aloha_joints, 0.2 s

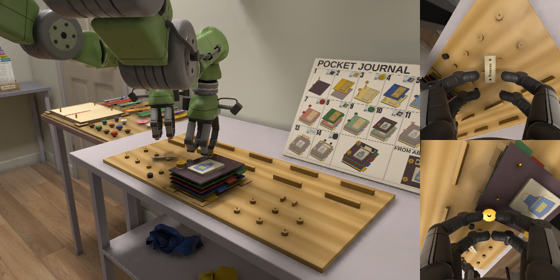R joints -33 3 39 52 147 115 -35, 452 70 869, -4 7 -100, -86 -50 0, 18, tips 19 -18 131, 18 17 131, -18 9 128, -18 -8 128. L joints 10 -16 64 39 49 -119 -102, 456 225 866, -11 -17 -98, 66 72 -20, 33, tips 19 25 131, 18 -25 131, -18 -24 131, -18 24 130. Torso joints 818. Base. Camera -100 -529 1183, 66 68 -33, 71 -70 -2
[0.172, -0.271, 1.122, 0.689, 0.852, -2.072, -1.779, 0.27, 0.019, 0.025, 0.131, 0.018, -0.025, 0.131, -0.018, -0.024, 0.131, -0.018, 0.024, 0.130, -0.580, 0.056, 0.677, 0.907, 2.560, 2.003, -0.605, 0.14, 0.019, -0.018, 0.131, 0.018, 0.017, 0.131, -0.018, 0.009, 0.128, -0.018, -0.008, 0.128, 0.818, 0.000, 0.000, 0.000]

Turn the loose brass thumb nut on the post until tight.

[0.172, -0.269, 1.121, 0.687, 0.853, -2.073, -1.779, 0.27, 0.019, 0.025, 0.131, 0.018, -0.025, 0.131, -0.018, -0.025, 0.131, -0.018, 0.025, 0.130, -0.578, 0.079, 0.612, 0.960, 2.568, 1.968, -0.100, 0.03, 0.019, -0.014, 0.129, 0.018, 0.009, 0.128, -0.018, 0.009, 0.128, -0.018, -0.007, 0.128, 0.818, 0.000, 0.000, 0.000]
